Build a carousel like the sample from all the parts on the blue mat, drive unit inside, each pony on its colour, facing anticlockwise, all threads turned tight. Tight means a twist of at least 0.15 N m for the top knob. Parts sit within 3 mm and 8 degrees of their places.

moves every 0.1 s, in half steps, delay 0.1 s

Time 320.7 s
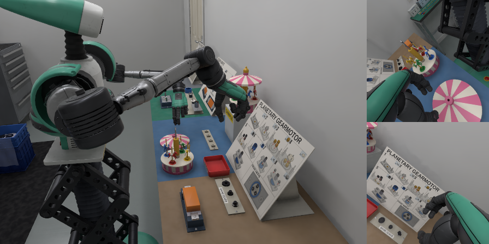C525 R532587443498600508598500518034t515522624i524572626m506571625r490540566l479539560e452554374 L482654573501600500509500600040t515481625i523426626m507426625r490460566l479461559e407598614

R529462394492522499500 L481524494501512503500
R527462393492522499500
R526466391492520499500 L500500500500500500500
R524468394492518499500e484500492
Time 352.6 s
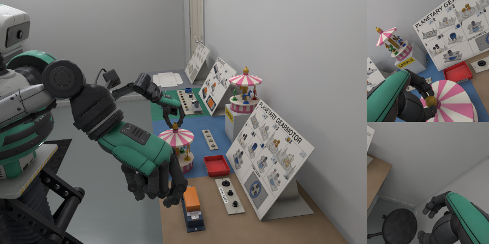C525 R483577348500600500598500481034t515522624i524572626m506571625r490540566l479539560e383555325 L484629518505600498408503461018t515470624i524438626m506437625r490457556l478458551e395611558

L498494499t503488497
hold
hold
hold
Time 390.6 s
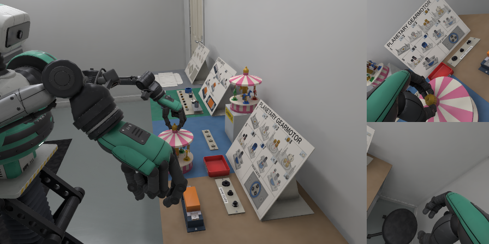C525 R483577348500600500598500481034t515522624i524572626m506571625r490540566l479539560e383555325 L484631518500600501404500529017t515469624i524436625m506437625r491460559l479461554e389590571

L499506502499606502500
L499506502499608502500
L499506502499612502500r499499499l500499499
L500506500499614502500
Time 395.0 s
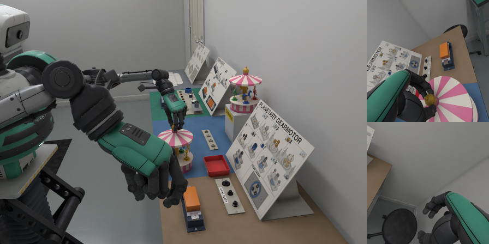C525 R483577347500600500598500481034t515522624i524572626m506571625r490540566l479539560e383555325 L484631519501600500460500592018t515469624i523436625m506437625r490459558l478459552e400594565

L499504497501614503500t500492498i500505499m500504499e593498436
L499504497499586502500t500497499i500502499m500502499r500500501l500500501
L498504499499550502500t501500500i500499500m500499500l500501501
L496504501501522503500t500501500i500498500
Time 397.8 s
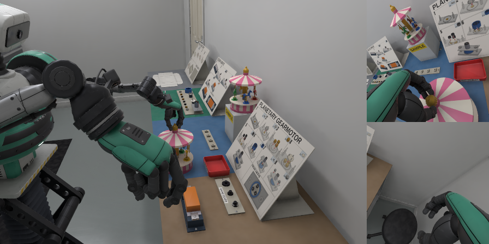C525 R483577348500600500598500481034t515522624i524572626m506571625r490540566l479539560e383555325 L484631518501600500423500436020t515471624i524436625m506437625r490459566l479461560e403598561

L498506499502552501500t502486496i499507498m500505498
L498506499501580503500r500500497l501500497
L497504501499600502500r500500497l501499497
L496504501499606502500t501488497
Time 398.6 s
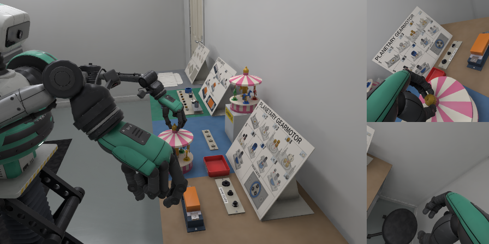C525 R483577347500600500598500481034t515522624i524572626m506571625r490540566l479539560e383555324 L484631518500600501413499550017t515469624i524436625m506437625r490460559l479460553e390587572

L499506502497602501500
L499504502499604502500r500499499l500499499
L499506502499604502500
L500506500499606502500
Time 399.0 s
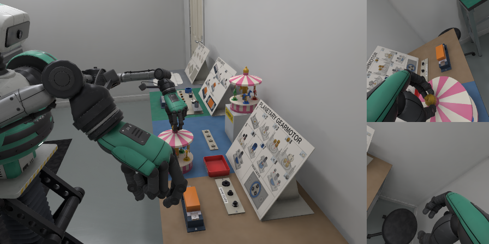C525 R483577347500600500598500481034t515522624i524572626m506571625r490540566l479539560e383555324 L484631519500600500467500594017t515469624i524436625m506437625r490459557l479460552e400592566

L500506500499606502500i498508498r500499499l500499499
L499506497502606501500
L499504497502588501500t500495499i499504499m500503499
L498504499501556503500t500499500i501500500m500499500r500501501l500501501
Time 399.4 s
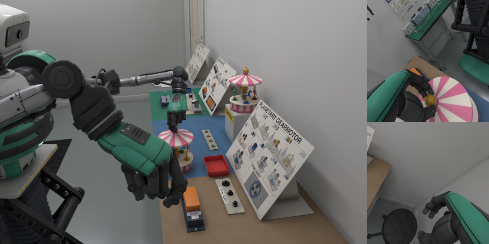C525 R483577347500600500598500481034t515522624i524572626m506571625r490540566l479539560e383555325 L484631518501600499536500593018t515470624i523437625m506437624r490458556l478459551e416593554

L498504499501528503500t500500499i501498500m500498500
Lt500501500i500498500m500497500
Lt500501500i500497500m500497500
hold
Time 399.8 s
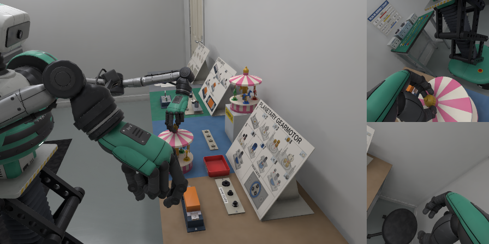C525 R483577348500600500598500481034t515522624i524572626m506571625r490540566l479539560e383555325 L484632518500600500547500588023t514472624i524434625m506434624r490459557l478460552e418592551

hold
L500500500500462500500e471500530
L499498502500424500500
L496496505498404499500
L497494503498402499500t500501500r500500502l501500502
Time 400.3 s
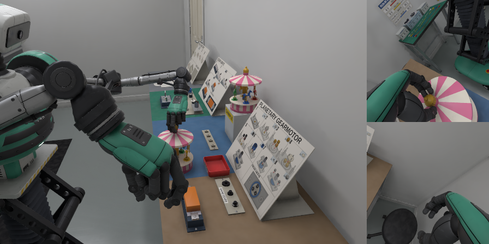C525 R483577347500600500598500481034t515522624i524572626m506571625r490540566l479539560e383555325 L484632518500600500515500599024t515473624i524433625m506433625r490459557l478460552e409593559

L497496501498402499500r500500504l501502503
L499496497499402497500m500500501r500501504l501501505
L499496496499402497500r500500502
L501496496499408497500t500498500i499502500m500502500r500500505l500500504
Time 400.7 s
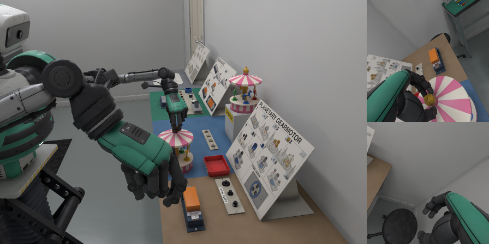C525 R483577348500600500598500481034t515522624i524572626m506571625r490540566l479539560e383555325 L484631519500600501449499586025t515473624i524433625m506433625r490460561l479461556e395590569

L501496498496434499500t500496500i499505500m500505500l500500503
L498498499496462499500m500505500
Lt500496500i500505500m500505500
L500500500503502499500t501498500i500501500m500502499
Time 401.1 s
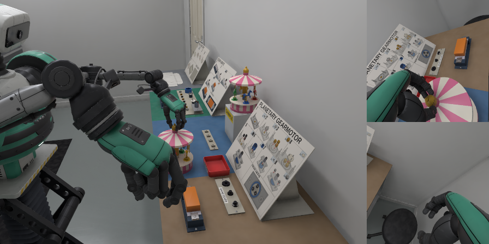C525 R483577348500600500598500481034t515522624i524572626m506571625r490540566l479539560e383555325 L484631518500600499419501558020t514471624i524436626m506436626r490460566l479461560e390587572

L500504500502516501500t502493498i499503499m500504498r500500499l500500499e507498498
L500506500500532500500t502488496i499505498m500505497r500500497l501500497
L499506502500562500500t502488496
L499506504502588501500t501487497i499507498m500506498r500500497l501499497
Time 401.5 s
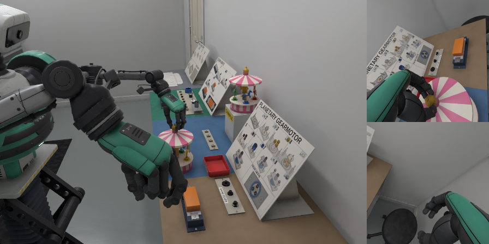C525 R483576348500600500598500481034t515522624i524572626m506571625r490540566l479539560e383555325 L484631518501600500429501570018t515470624i523437625m506437625r490460564l479461558e393588571

L499506502501606503500t500489497r500500497l501500497
L499506502501614503500
L500506500499618502500r500500497l500500498
L498506499501616503500t499491497i499506498m500505498l500500498
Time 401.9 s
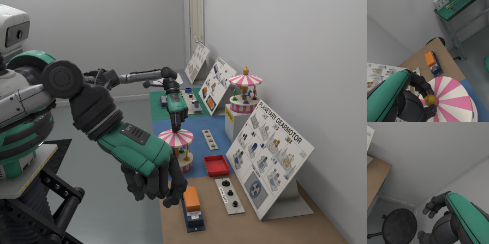C525 R483577347500600500598500481034t515522624i524572626m506571625r490540566l479539560e383555325 L484631518500600499505501600017t516469624i523437625m506437625r491460560l479461554e409593560

L498504499502588501500t500496499i500503499m500502499r500500499l500500499
L498504499502552501500t500499500i500499500m500499500r500500502l500500501
L497504501501522503500t499500500i500498500m500498500r500500502
Lt499501500i500497500m500497500
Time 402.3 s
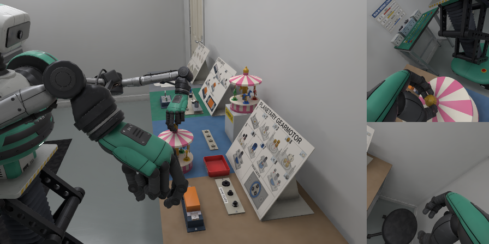C525 R483577347500600500598500481034t515522624i524572626m506571625r490540566l479539560e383555325 L484631518500600499546501589020t517471624i523436625m506437624r491460560l479461554e418592552

L500502500500502500500t499502499i500497500m500497500
L500500500
L500498500500498500500t499501500
L499498502500464500500
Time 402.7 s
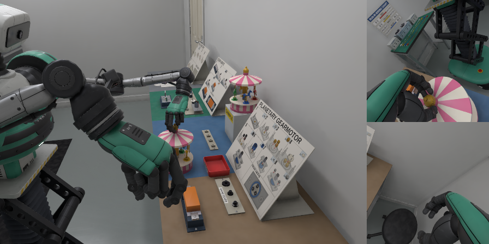C525 R483577348500600500598500481034t515522624i524572626m506571625r490540566l479539560e383555325 L484632518500600499547501588025t516473623i523433625m506434625r491460561l479461555e418592551

L499500502500424500500m500499500r500500502l500500502e442506555
L499498504500398500500
L497496503500390500500t500501500l500500503
L497496501499388497500r499500502
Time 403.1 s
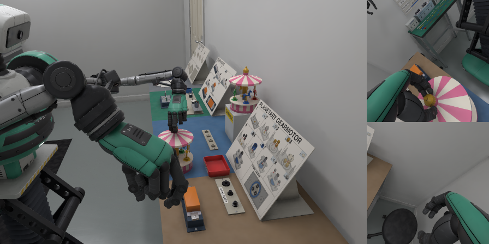C525 R483577348500600500598500481034t515522624i524572626m506571625r490540566l479539560e383555325 L484632519499600500496500600025t516473624i523433625m506433625r491460562l479461556e405593563

L498496499499390497500l500500502
L499496497499394497500r500500502
L499496497497396497500r500500502
L497498497497398497500
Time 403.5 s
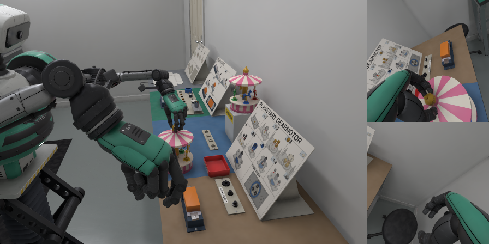C525 R483577347500600500598500481034t515522624i524572626m506571625r490540566l479539560e383555325 L484631519499600501428499569027t515474624i523432625m506432625r490460565l478461559e391587572

L499498497499400497500
L501496496501400498500
L503496497500394500500
L503496499499390497500
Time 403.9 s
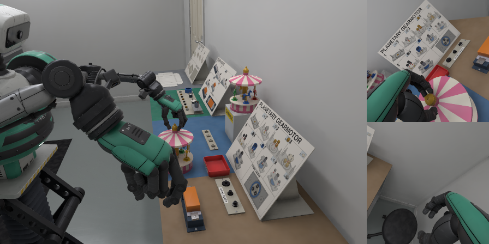C525 R483576348500600500598500481034t515522624i524572626m506571625r490540566l479539560e383555325 L483631518500600500400500505027t515474624i523432625m506432625r490460566l478461559e392589571

L504498499501390498500l501500501
L503498499500406500500t500497500i500504500m500504500
L501498498502438501500
L500500500502470501500t499497500i500504500
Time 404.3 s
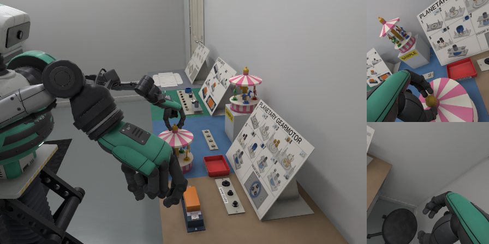C525 R483577348500600500598500481034t515522624i524572626m506571625r490540566l479539560e383555325 L484631518501600499420500439023t516473624i523435625m506434625r490460566l479461560e403599561

L499500502501488503500t500502500i500504500m500504500
Li500504500
L498500499i501500500m500501500
Lt501490498i499504498m500502498r500499499l500500499
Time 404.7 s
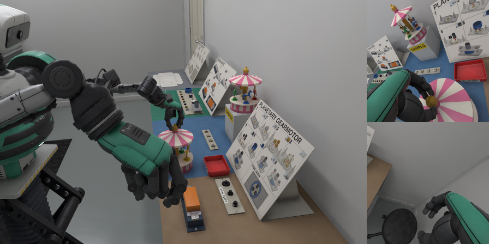C525 R483577348500600500598500481034t515522624i524572626m506571625r490540566l479539560e383555325 L484631518500600500426500433021t515474624i524438626m506438625r490460566l479461560e405599560

L498504499500504500500t501485497i499506498m500504498r500500497l500500497
L498512499500508500500t501485497i499507498m500506498
L500516500500512500500t501485496i499508498m500507498r500500497l501500497
L500516500500520500500t501482495i498510497m500508497r500500497l501499498
